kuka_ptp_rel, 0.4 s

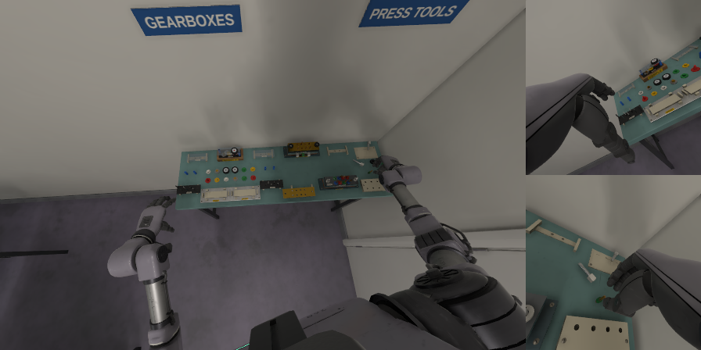R joints -8 44 60 35 -24 24, 356 -695 80, 4 -1 -100, 82 -57 4, 20, tips 14 29 124, 22 64 125, 5 64 126, -11 40 66, -27 37 59. L joints -14 14 123 22 -58 -7, 436 276 231, 21 -9 -97, -94 24 -23, 96, tips 15 12 123, 26 -105 124, 5 -106 125, -16 -106 122, -40 -102 103. Torso joints 646. Base. Camera 213 -19 933, 34 -13 -93, -35 -94 0

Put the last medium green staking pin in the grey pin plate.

R: PTP_REL {A1 4.41, A2 -1.84, A3 -6.59, A4 1.68, A5 1.46, A6 -4.63}
R: GRIP(20.2)
L: PTP_REL {A1 0.03, A2 -0.06, A3 -0.02, A4 -0.02, A5 -0.02, A6 -0.03}
